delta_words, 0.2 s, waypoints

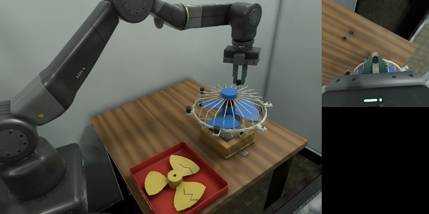R 244 389 716, 0 100 0, 87 0 -49, 16. Camera 571, -6 55 83, 99 11 0

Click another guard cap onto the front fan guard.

R left 1 down 10 close 7
